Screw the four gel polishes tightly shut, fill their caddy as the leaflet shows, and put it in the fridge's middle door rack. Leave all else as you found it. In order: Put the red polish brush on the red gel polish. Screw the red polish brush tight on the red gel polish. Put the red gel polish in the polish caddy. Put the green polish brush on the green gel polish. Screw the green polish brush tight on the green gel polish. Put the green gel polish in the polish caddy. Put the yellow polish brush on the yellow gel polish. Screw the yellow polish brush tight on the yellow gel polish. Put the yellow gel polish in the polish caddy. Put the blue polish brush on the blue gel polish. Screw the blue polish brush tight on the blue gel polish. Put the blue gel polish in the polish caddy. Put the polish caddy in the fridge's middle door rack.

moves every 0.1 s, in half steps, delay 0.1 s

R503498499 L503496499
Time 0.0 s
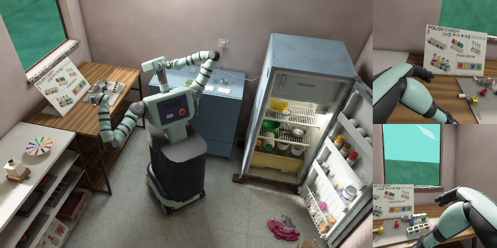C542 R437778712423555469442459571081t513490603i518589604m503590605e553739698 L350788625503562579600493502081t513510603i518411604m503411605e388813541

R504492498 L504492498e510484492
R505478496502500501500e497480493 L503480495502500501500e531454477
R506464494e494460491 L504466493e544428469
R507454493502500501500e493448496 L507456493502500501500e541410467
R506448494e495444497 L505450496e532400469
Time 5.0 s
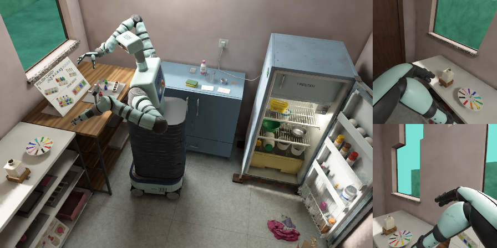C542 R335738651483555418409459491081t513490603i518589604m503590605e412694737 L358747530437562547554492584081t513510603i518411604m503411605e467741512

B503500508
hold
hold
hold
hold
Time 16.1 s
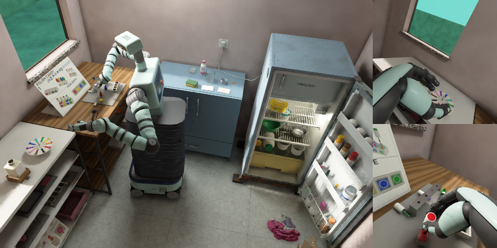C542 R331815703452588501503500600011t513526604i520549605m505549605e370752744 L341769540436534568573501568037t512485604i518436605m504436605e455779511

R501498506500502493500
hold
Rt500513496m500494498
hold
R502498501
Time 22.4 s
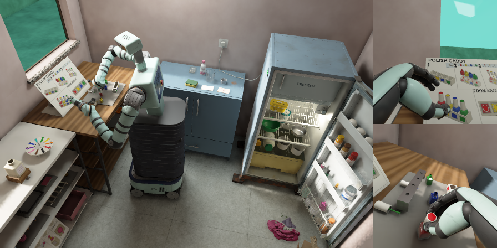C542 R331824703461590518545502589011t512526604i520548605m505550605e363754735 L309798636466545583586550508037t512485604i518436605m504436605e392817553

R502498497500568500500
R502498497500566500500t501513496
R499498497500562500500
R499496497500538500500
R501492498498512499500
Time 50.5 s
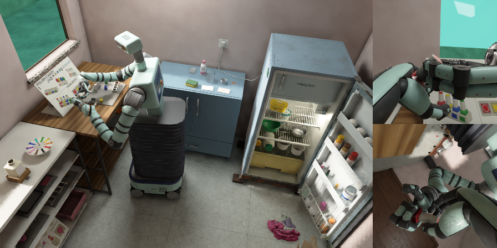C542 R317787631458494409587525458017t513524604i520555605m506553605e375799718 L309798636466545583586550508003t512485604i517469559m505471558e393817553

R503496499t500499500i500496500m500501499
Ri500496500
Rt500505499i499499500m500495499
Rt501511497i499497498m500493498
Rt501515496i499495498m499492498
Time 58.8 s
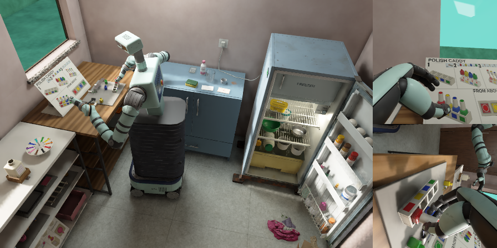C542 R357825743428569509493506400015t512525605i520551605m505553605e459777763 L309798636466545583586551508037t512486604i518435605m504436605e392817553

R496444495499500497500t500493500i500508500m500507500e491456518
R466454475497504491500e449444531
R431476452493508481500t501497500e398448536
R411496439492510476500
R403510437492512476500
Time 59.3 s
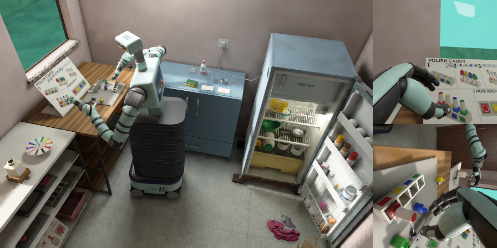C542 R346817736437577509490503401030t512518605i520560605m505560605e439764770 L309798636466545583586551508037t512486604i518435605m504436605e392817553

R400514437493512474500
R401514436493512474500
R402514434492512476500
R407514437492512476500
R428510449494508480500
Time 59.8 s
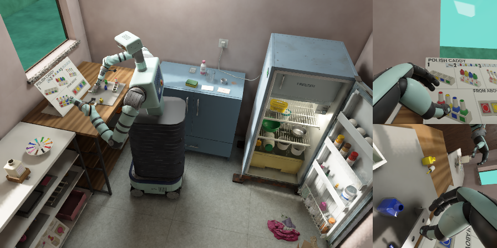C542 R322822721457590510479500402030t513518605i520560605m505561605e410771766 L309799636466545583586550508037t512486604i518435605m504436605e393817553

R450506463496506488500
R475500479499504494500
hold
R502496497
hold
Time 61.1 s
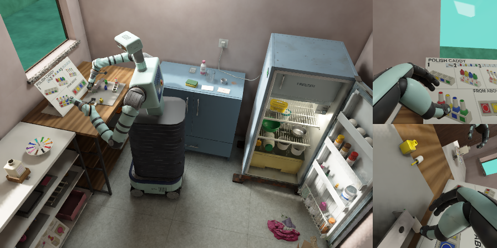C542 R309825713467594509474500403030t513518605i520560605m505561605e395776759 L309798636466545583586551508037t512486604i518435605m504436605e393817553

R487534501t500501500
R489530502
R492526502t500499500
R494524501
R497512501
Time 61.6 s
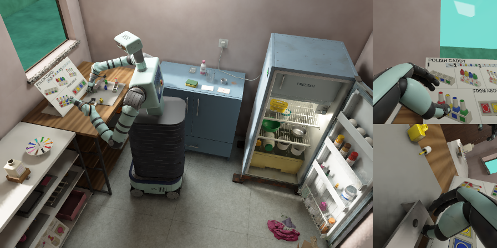C542 R306835714468594508475500403027t513520604i520559605m505560605e393782755 L309798636466545583586550508037t512486604i518435605m504436605e393817553

hold
R501498498
Ri501500500
Rt500502500i501498500m500498500
Rt500504500i500496500m500496500
hold
Rt500504500i500496500m500496500
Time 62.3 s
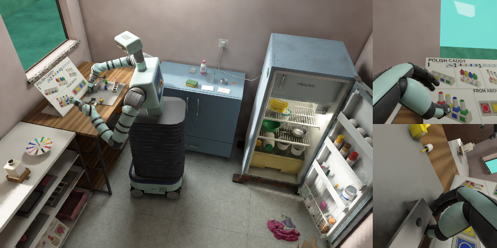C542 R305836714467594508475500403024t513521604i520558605m505558605e392783754 L309799636466545583586550508037t512486604i518435605m504436605e393817553

Rt500503500i500495500m500496500
Rt500503500i500495500m500496500
Rt500503500i500494499m500496500
Rt499504500i500493499m500498500
Rt499499500i500494500m500501500
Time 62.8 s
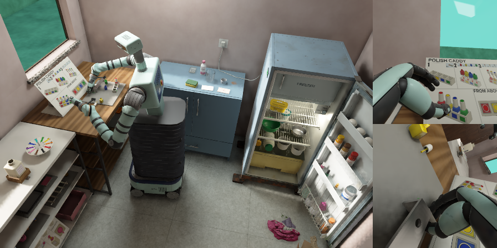C542 R306836714467594508475500403015t513525604i520554606m505553605e392783754 L309798636466545583586551508037t512486604i518435605m504436605e393817553

Rt500503499i500498500m500499500
Rt501508498i499497499m500497499
Rt502512496i499495497m500495498
hold
Ri499493498m500494498
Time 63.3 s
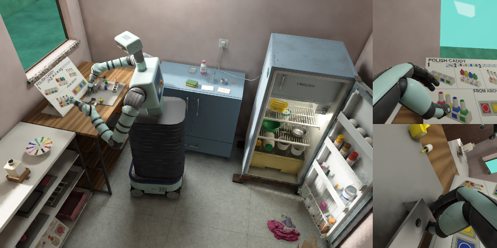C542 R306836714467594508475500403013t513527604i520553606m505552605e392783754 L309798636466545583586551508037t512486604i518435605m504436605e393817553

Rt501510497
hold
Rm500495498
R503494499
R505472496500506500500
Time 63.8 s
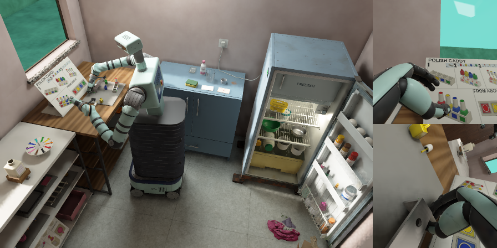C542 R306836714467594508475500403013t513527604i520553605m505552605e392783754 L309798636466545583586551508037t512486604i518435605m504436605e393817553

R508450488500516500500t501509498i499495499m500496499
R515462469502536501500t501508498i499496499
R523482453502554501500t501509498i499495499e509496508
R526492445500560500500t501511497i499494498e503518495
R526496445498562499500m499495498e496536481
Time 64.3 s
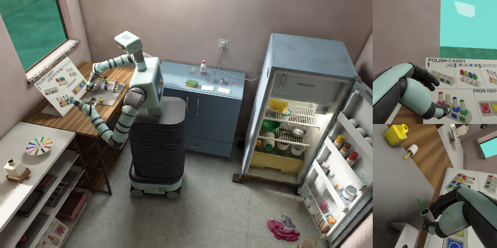C542 R309829708471594517451501413013t513526604i520552606m506552605e394779757 L309798636466545583586551508037t512486604i518435605m504436605e393817553

R524496449499562502500
R521498454499558502500
R515516469500540500500
R510532485502520501500
R504532493t501509497i500495498m500496498
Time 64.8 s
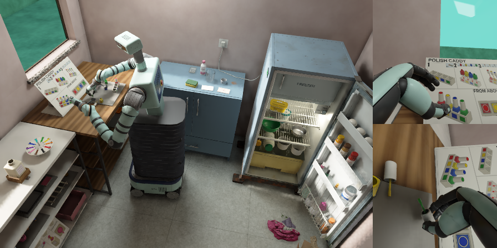C542 R315831696483594529414500449013t513526604i520552605m505551605e393790750 L309798636466545583586551508037t512486604i518435605m504436605e392817553

R503522499t501508498i500496499m500497499
R502510501
hold
Rt501509498
Rt501511497i499495498m500496498
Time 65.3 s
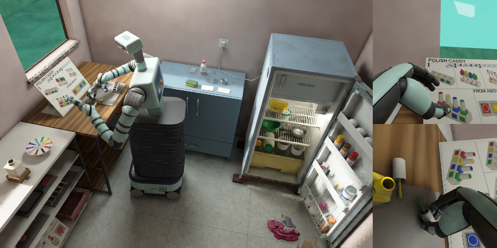C542 R315836696483594530413500452013t513526604i520552605m505551605e394793748 L309798636466545583586551508037t512486604i518435605m504436605e393817553

Rt501508498i499496499m500497499
Rt500503499i500499500m500499500
R502498501t500499500i500501500m500501500
Rt500499500i500502500m500502500
Rt500498500i500503500m500502500
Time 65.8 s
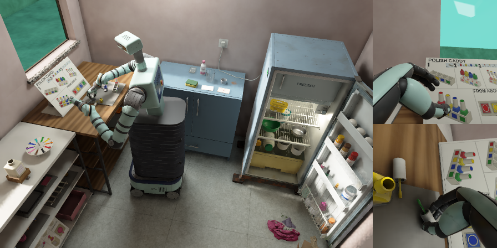C542 R315836696483594530413500452014t513525605i520552605m505552605e393793748 L309798636466545583586551508037t512486604i518435605m504436605e392817553

Rt500498500i500503500m500503500
R501492498t500494500i500508500m500506500
R500468500497500498500i500510500m500507500
R501446503492500495500i500506500
R497456512474500485500i500501500
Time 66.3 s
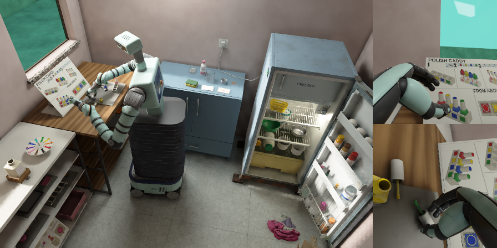C542 R315833696484594529413500451027t513519605i520559605m505558605e393792749 L308799636466545583586550508037t512486604i518435605m504436605e392817553

R490474520454500475500
R487484523444500468500
R488484526443500467500
R486484525444502468500
R487486523446502472500
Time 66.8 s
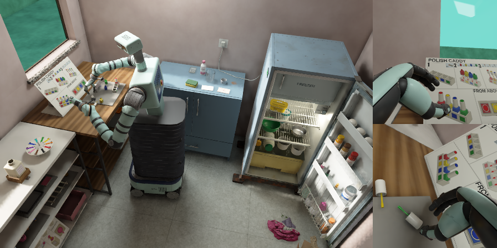C542 R313826700507599489413501451030t513518605i520561605m505561605e393783754 L309798636466545583586551508037t512486604i518435605m504436605e392817553

R492488516457500479500
R496490509471500486500
R498494503486500493500
hold
hold
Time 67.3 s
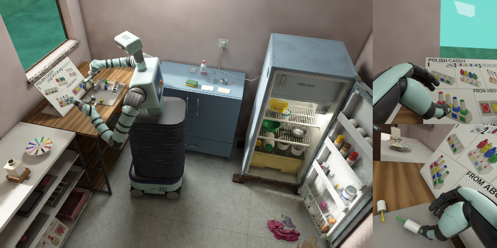C542 R311824703524587456413500451030t513518605i520561605m505561605e391785752 L309798636466545583586550508037t512486604i518435605m504436605e393817553

hold
hold
R509516489501502498500t500503499
R518534480t500507499i500498500m500498500
R518536480t500502500i500500501m501500500
R514532483t500504500i500498500m500498500
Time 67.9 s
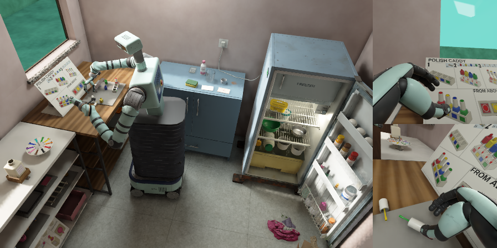C542 R313828701525586456412501452027t513521604i520560605m505560605e392787751 L309799636466545583586550508037t512486604i518435605m504436605e393817553

R511528483t500497500i500499500m500499500
R510524485
R507512490
hold
Rm500501500
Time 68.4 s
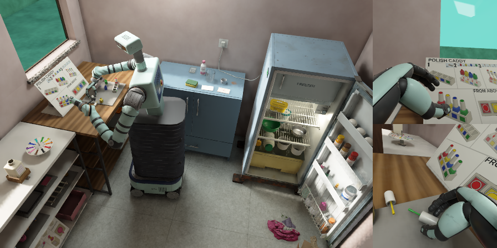C542 R315836697525587456412501452026t513520604i520559605m505559605e394791750 L309799636466545583586550508037t512486604i518435605m504436605e393817553

hold
Rt500502500i500497500m500498500
Rt500504500i500495500m500496500
Ri500495500m500496500
Rt500503500i500495500m500496500
Rt500503500i500495500m500496500
Rt500503500i500495500m500496500
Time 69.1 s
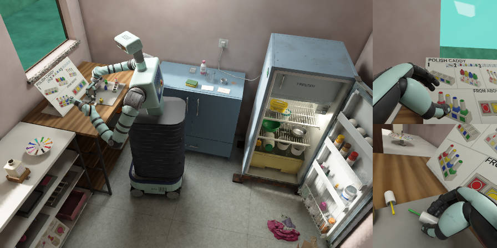C542 R315836697525587456412501452018t513523604i520553605m505555605e394791750 L309798636466545583586551508037t512486604i518435605m504436605e393817553

Rt500503500i500494500m500496500
Rt500499500i500499499m501500500
R503498499t500504499i499497499m500499499
Rt501510497i499496498m500496498
Rt501514496i499494498m499494498
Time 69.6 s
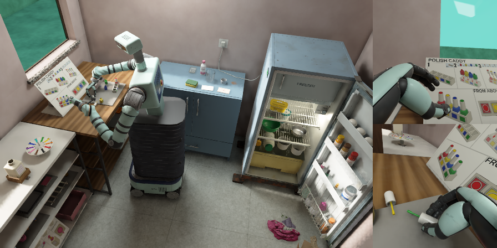C542 R315836697525587456412501452015t513524604i520550605m506552605e394791750 L309798636466545583586550508037t512486604i518435605m504436605e393817553

hold
Ri499493498
hold
hold
R502470504501498506500
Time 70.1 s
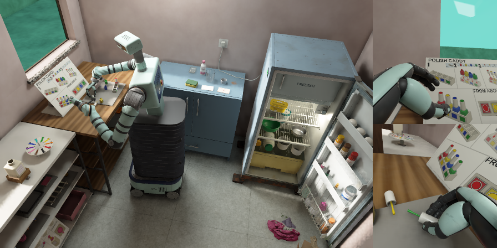C542 R315836697525587456412501452012t513526604i520549605m505551605e394791750 L309798636466545583586551508037t512486604i518435605m504436605e393817553

R505446510502494511500
R514450526510482525500
R522464543515472539500
R525474550517468544500
R524480551517466547500
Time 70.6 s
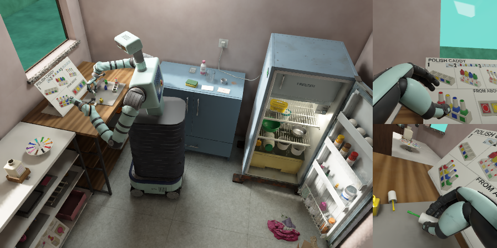C542 R317826703512593465420488441012t513526604i520549605m505551605e399787755 L309798636466545583586551508037t512486604i518435605m504436605e393817553

R524482551519466548500e547514512
R526482552519466548500e548516507
R526482552519466548500
R526482552519466548500
R526484552519468548500
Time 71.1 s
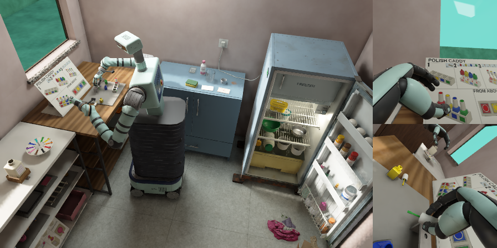C542 R323821719476595480454471416012t513526604i520549605m505551605e413790759 L309798636466545583586551508037t512486604i518435605m504436605e392817553

R523484553519468548500
R523484553520466546500
R524486554520466546500
R524486554517466547500
R523486553517466547500
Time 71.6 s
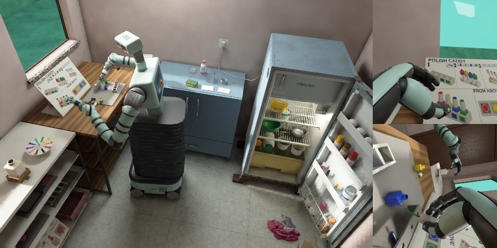C542 R328817735440578483497476403012t513526604i520549605m505551605e424794758 L309798636466545583586550508037t512486604i518435605m504436605e392817553

R521486552518468545500
R519488548518472543500
R513502535514480530500
R509514520508488517500
R505510508503494507500
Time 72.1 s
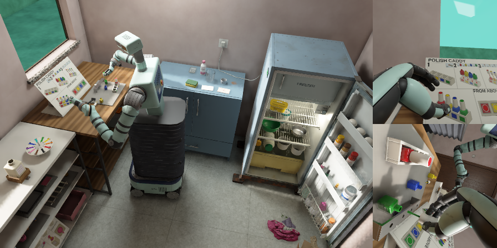C542 R333814748419553473530497405012t513526604i520548605m505551605e426797757 L309798636466545583586551508037t512486604i518435605m504436605e392817553

hold
hold
hold
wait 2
R502494497
hold
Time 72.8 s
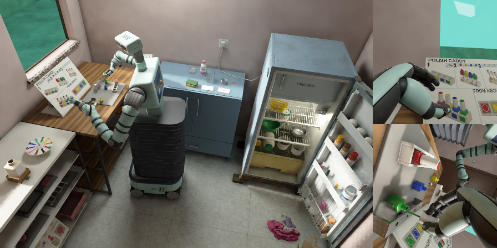C542 R333816749419551472532499405012t513526604i520548605m505551605e426798756 L309798636466545583586551508037t512486604i518435605m504436605e392817553

R501496498
hold
hold
R502496497501500496500
R503498495500502493500
R503498495500502493500
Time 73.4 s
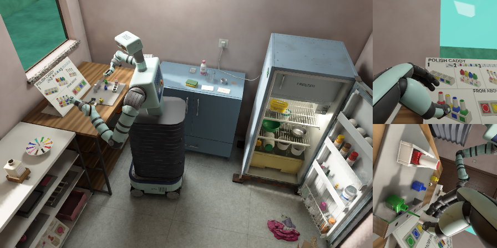C542 R333816749419552472532498405012t513526604i520548605m505551605e426797757 L309798636466545583586550508037t512486604i518435605m504436605e392817553

R503496495500502493500
R502496497501500496500
R502498497501500498500
hold
R501496498
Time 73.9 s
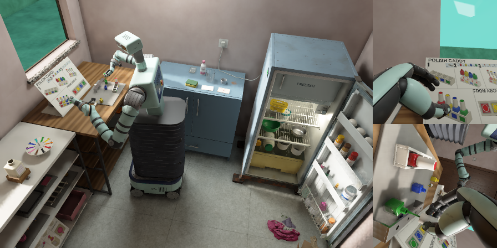C542 R333816748422556473531497405012t513526604i520548605m505551605e426796757 L309798636466545583586551508037t512486604i518435605m504436605e392817553

hold
R501500498
R501504498
R503506499
R503506499
R501508498
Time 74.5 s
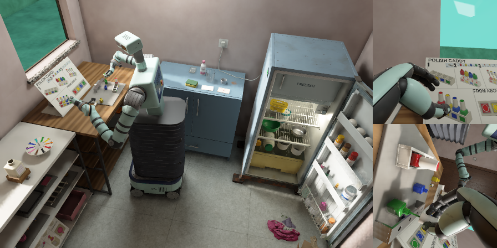C542 R333818748422556473531497405012t513526604i520548605m505551605e426797757 L309799636466545583586550508037t512486604i518435605m504436605e392817553

R501508498
R502506497
R502506497
R501506498
R501506498
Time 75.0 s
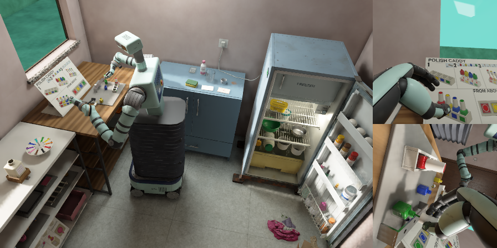C542 R333821748422556473531497405012t513526604i520548605m505551605e426798756 L309798636466545583586550508037t512486604i518435605m504436605e392817553

R501506498
R503508499
R504508498
R502506497i498493497m500494497
R501506498
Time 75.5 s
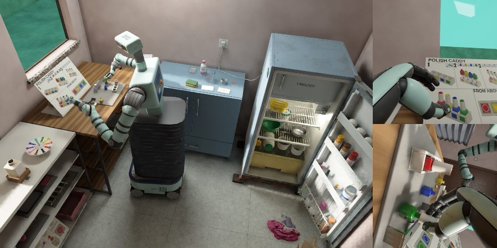C542 R333824748422556473531497405012t513526604i520548605m505551605e425799755 L309799636466545583586550508037t512486604i518435605m504436605e392817553

R501506498
hold
hold
R501500498
hold
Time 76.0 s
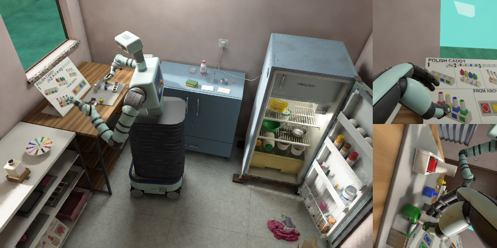C542 R333826748422556473531497405011t513525604i519548605m505551605e425800754 L309798636466545583586551508037t512486604i518435605m504436605e393817553

R501498498500504500500
R502500494501528498500
R500502488501554498500
R500500488500566500500
R499500490500570500500
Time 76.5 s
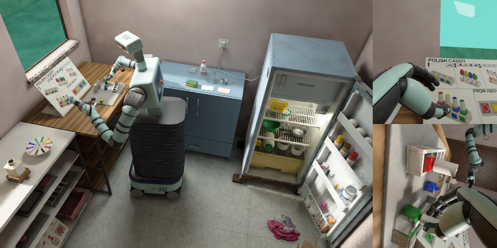C542 R333826748418557496504498400011t511525604i519548605m505551604e432804751 L309798636466545583586551508037t512486604i518435605m504436605e392817553

R498500492501570503500e548544445
R497500491501568503500e531548434
R495498490501568503500e510554418
R495496492501564503500e490558402
R498494496499540502500t504513496i499495498m500495498
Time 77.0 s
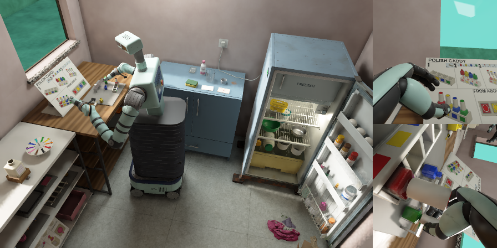C542 R332826747432557546443498418011t511525604i519548605m505551604e443816735 L309798636466545583586551508037t512486604i518435605m504436605e392817553

R500490500499516502500
R502468501
R503444495502498501500
R501430472499490504500
R499428447497482512500e489494517
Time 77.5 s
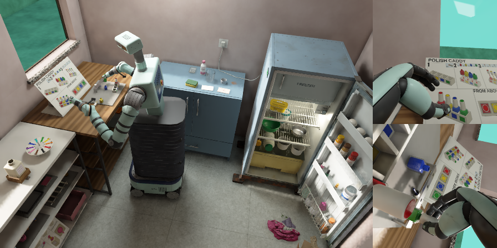C542 R332818746436556553434497425011t513526604i519549605m505551604e440820729 L309798636466545583586551508037t512486604i518435605m504436605e392817553

R497442420495472518500e496500502
R496456400493462522500e501502498
R495462390492458523500e499502494
R495464390492458523500e492502495
R494462391494458524500e483502496
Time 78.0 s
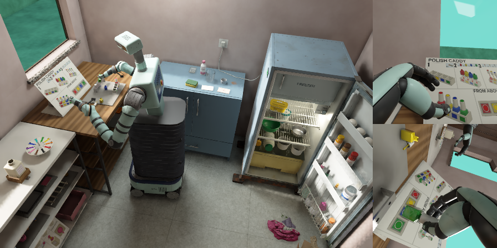C542 R330804720415545527462483409011t513526604i519549605m505551604e440820730 L309798636466545583586551508037t512486604i518435605m504436605e392817553

R493464390494458524500e476504496
R494464389492458523500e466506494
R494464389492458523500e459506490
R491464389491458525500e449506486
R491464389491458525500e441506481
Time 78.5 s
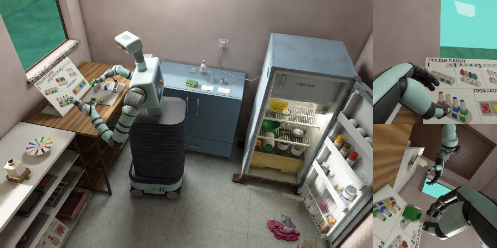C542 R328794689404524489504473404011t513526604i519549605m505551604e432821728 L309798636466545583586551508037t512486604i518435605m504436605e392817553

R493464390494458524500e434506474
R491464389494458524500e426502466
R489464388492458523500e422498459
R491464389492460523500e419496452
R488468390493460522500e419492445
